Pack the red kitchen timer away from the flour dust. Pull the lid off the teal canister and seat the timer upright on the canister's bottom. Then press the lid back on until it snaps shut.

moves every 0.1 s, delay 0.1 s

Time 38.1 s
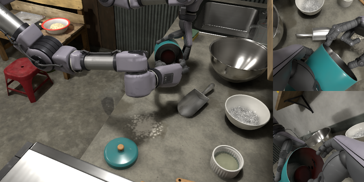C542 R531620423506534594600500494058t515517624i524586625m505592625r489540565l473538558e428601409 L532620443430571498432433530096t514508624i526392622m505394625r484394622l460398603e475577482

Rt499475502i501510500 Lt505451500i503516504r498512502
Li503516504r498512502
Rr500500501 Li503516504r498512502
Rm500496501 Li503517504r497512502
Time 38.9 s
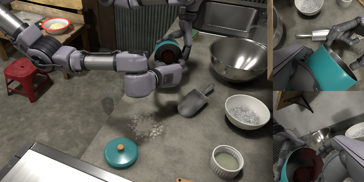C542 R530619421505534594600501494071t515505624i524589626m505590626r489540566l473538559e428601408 L532620442430571497432434531096t515508624i526392622m505394625r484394622l460398603e475578482

R488490453491496498500t500511500i499489500 L500500500493500501500i503517505m499526501r497512502
R483495458488494496500t500512500i499489500 L498502499491499501500t503452500i503517504m499526500r497512502
R479500463485493496500t500506500i499494500m500499500 L496503496489499500500i503518504m499526500r497512502
R479503468484492496500t501509499i500496499m500492499r500500499l500500499 L493506492487499500500i503518504m499526500r497512502
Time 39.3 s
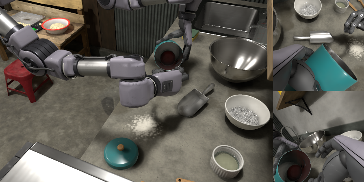C542 R526616403502544590600497499056t515514624i523579626m505591625r489540566l473538559e428597396 L532620442429570489432437538096t515508624i526391622m505394626r484394622l460398603e474582485

R479503469483492496500t500498500i500499500m500499500r500500501l500499500 L491508489484499501500i503517504m499526500r497512502
R478503469483492496500t500501500i500497500m500497500r500500501 L490509487483499501500i503517504m499526500r497512502
R478504470484493496500t500501501m500496501l500500501 L490509488483499501500i503517504m499526500r497512503
R479504470484492496500i500497500m500491500 L490509488483498501500i503517504m499526500r497512503
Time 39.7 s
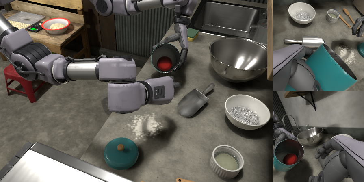C542 R516618390496564577599493511049t515518624i523576625m505588625r489540566l473537559e425596389 L528623437429565474432446550096t516508624i526392622m505394625r484394622l460398603e470591490

R479504471484492496500t500502500m500490500r500500499 L489509487483498501500i503517504m499526500r497512503
R479505472484492496500t500503500i500498500m500495500 L490509487482499500500i503517504m499526500r497512502
R479508473483492496500t501520495i499490498m500492498r500500498l500500498 L489510486482499500500i503517504m499526500r497512502
R480511475483492496500t499500500i500501500m500499500r500500501l500500499 L488511484483498501500i503517504m499526500r497512502
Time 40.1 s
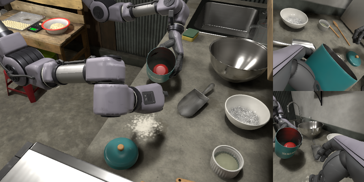C542 R507620377493580559597490524039t515521624i523572625m505577625r489540566l473538560e421597384 L524627431429556457432460561096t516508624i526392622m505394625r484394622l460398603e465600494

R481514478484493496500i500503500m500497500r500500501l500500501 L487511480483498501500i503517504m499526500r497512502
R481517479484493496500t499489502m500499501r500500501l500500501 L484512475482498501500i503517504m499526500r497512502
R482520481484492496500 L482513470483499501500i503517504m499526500r497512503
R483521483484492496500 L480514465483499501500i503517504m499526500r497512503
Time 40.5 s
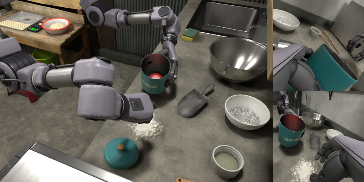C542 R499626366494592537593492536036t514522624i523572625m505574625r489540566l473538560e415600382 L518631422430543443431476568096t516508624i526392622m505394625r484394622l460398603e459606496

R483523484483492496500 L480513459483499500500i503517504m499526500r497512503
R484524485484493496500 L479513459485498500500i503517504m499526500r497512502
R485523485485493496500 L480512461487498501500i503517504m499526500r497512502
R487519488487494497500 L484510468489499501500i503517504m499526500r497512502
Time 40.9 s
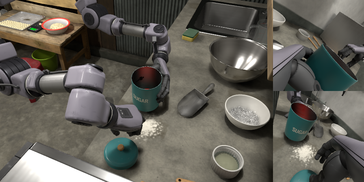C542 R492636358496599514588496548038t515521624i523573625m505573625r489540566l473538560e409605383 L510637406430528434430492571096t515508624i526392622m505394625r484394622l460398603e455606491

R491513491490496498500 L489506477492500500500i503517504m499526500r497512502
R496506496495498499500 L496502490i503517504m499526500r497512502
Li503517504m499526500r497512503
L500500499i503517504m499526500r497512503
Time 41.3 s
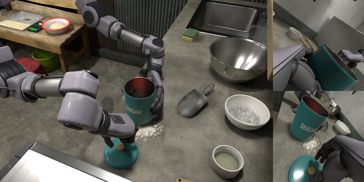C542 R488642354499600500584501554038t515521624i523573625m505573625r489540566l473538560e405608384 L504640396430519431429500571096t516508624i526392622m505394625r484394622l460398603e457603487

Li503517504m499526500r497512503
Li503517504m499526500r497512502
Li503517504m499526500r497512502
Li503517504m499526500r497512502
R500503500 L500501500499500500500i503517504m499526500r497512502
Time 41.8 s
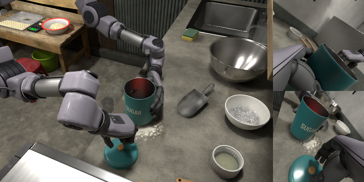C542 R488642354499600500584501554038t515521624i523573625m505573625r489540566l473538560e405608384 L504640396431520431429500571096t516508624i526392622m505394625r484394622l460398603e457602487

R500509500 L500503501i503517504m499526500r497512503
R500514500 L500504502498500501500i503517504m499526500r497512503
R501515501 L500505501i503517504m499526500r497512503
R501514501 L500505501498500501500i503517504m499526500r497513502
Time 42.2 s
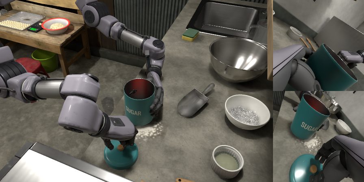C542 R488645354499600500584501554038t515521624i523573625m505573625r489540566l473538560e405608384 L504641396430518431429500571096t516508624i526392622m505394625r484394622l460398603e458602487

R501513501 L501505501i503517504m499526500r497513502
R500510500 L501504501499501500500i503517504m499526500r497512502
R500505500 L501502500i503517504m499526500r497512503
L500502500500500500500i503517504m499525500r497512502
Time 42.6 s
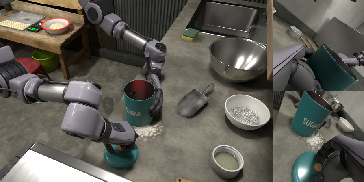C542 R488651354499600500584501554038t515521624i523573625m505573625r489540566l473538560e405609385 L504643397430516431430501571096t516508624i526392622m505394625r484395622l460398603e462598487

Lt501452500i503517504m499525500r497512502
Li503517504m499525500r497511502
Lt500452500i503517504m499525500r497511502
Rt500504500i500498500m500497500 Li503517504m499525500r497511502
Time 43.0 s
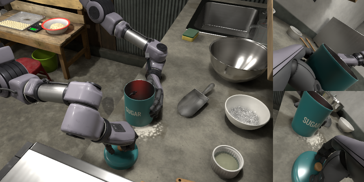C542 R488651354499600500584501554038t515521624i523573625m505573625r489540566l473538560e405609385 L504643397430516431430502571096t517508624i526392622m505394626r484395622l460398603e463597487

Rt500506500i500496500m500496500 Li503517504m499525500r497512502
Rm500495500 Lt499452500i503517504m499525500r497512503
Rt500505500i500496500m500496500 Li503517504m499525500r497512503
Rt500505500i500496500m500496500 Li503517504m499525500r497512502
Ri500496500m500495500 Li504517504m499525500r497512502
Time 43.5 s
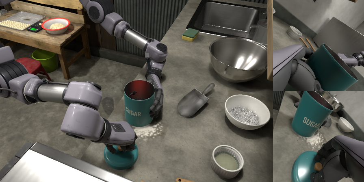C542 R488651354499600500584501553028t515526625i522569625m505568625r489540566l473538560e404609385 L504643397430516431430502571096t517508624i526393622m505394626r484395622l460398603e463597487

Rt500506499i500496500 Li504517504m499525500r497512502
Rt500506499i500496500m500498500 Lt499452500i504517504m499525500r497512502
Rt501506500i500496501m500501500 Li504517504r497512502
Ri500496500 Lt498452500i504517504r497512502
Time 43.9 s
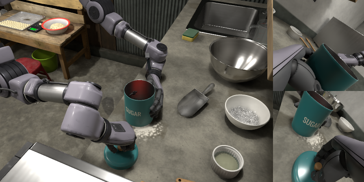C542 R488651354499600500584501554019t514531624i522564625m505564625r489540566l473538560e405609385 L504643397430516431430502571096t517509624i526393622m505394626r484395622l460398603e463597487

Rt500504500i500495500 Li504517504r497512503
R500501500t500500499 Li504517504r497512503
Rt502518494i499491497m500492497r500500498l500500499 Li504517504r497512503
Rt504533485i499483493m500484493r500500497l500500497 Li504517504r497512502
Rt507544475i498477489m500479490r500500497 Li504517504r497512502
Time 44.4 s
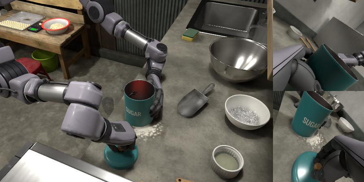C542 R488651354499600500584501554015t515533624i522561626m505564625r489540566l473538559e405609385 L504643397430516431430502571096t516509624i526393622m505394626r484395622l460398603e463597487

Rr500500497l500500498 Lt498452500i504517504r497512502
R500492500r500500497l500500498 Li504517504r497512502
R500477500t507541476r500500497l500500498 Li504517504r497512502
R501461499r500500497l500500498 Li504517504r497512502
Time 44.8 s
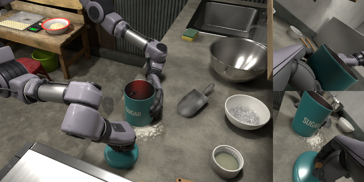C542 R488650354499600500584501554010t514536624i522559625m505563625r489540562l473538556e405609385 L504643397430516431430502571096t516508624i526393622m505394625r484395622l460398603e463597487

R501451499 Lt497452500i504517504r497512503
R501446499t508540477m500480490r500501497l500501498 Li504517504r497512503
R500445500 Li504517504r497512503
R502448506 Li504517504r497512502
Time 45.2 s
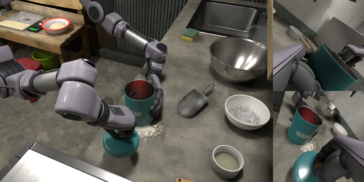C542 R488632354500600499585501553010t514536623i522559625m505563625r489540558l473538554e406606382 L504643397430516431430502571096t516508624i526393622m505394625r484395622l460398603e463597487

R506455515501498500500r500501499l500501498 Li504517504r497512502
R512467528501496500500 Li504517504r497512502
R516484540500495500500 Li504517504r497512502
R518498548500494500500r500501499l500501499 Li504517504r497512502
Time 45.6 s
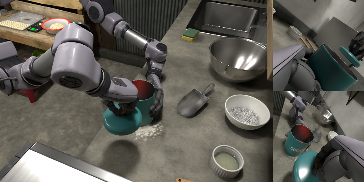C542 R490613360500600500583500556010t514536624i522559625m505563625r488542557l472539552e413602383 L504643397430516431430502571096t516509624i526393622m505394626r484395622l460398603e463597487

R518503550500494501500 Li504517504r497512502
R519503550500494501500 Li504517504r497512503
R519503550500494500500 Li504517504r497512503
R516503544500494500500 Li504517504r497512503
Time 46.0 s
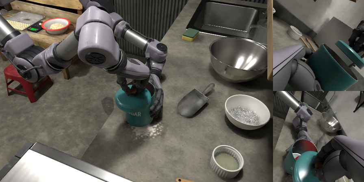C542 R498613381499600500578501562010t514536624i522559625m505563625r488543556l472540551e422603400 L504643397430516431430501571096t516508624i526393622m505394625r484395622l460398603e463597487

R511503532500496500500 Li504517504r497513502
R508501520500497500500 Li504517504r497513502
Li504517504r497513502
Li504517504r497512502
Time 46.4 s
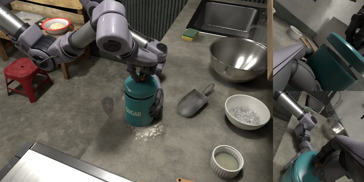C542 R503614395499600500574501567010t514536624i522559625m505563625r488543556l472540551e427602413 L504643397430516431430501571096t516508624i526393622m505394625r484395622l460398603e463597487

Li504517504r497512503
Li504517504r497512503
R499503499501500500500 Li504517504r497513503
R497507498502500501500 Li504517504r497513502
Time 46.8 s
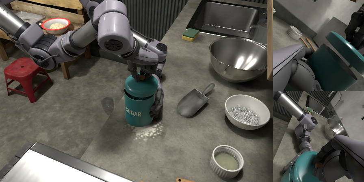C542 R504614395499600500574501568010t514536624i522559625m505563625r488543556l472540551e428602413 L504643397430516431430501571096t516508624i526393622m505394625r484395623l460398603e463597487

R497509497 Li504517504r497513502
R498508498501500501500 Li504517504r497513502
R499507499 Li504517504r497512502
R499506500 Li504517504r497512503
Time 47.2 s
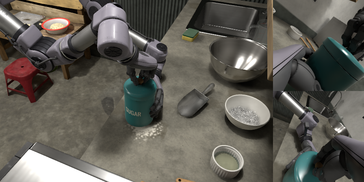C542 R502617394498600502574500568010t514536624i522559625m505563625r488543556l472540551e426603411 L504643397430516431430501571096t516509624i526393622m505394625r484395622l460398603e463597487

R499508500 Li504517504r497513503
R499511500 Li504517504r497513503
R498514500 Li504517504r497513502
R498517501t509541476i498481492m500480489 Lt497452500i504517504r497512502
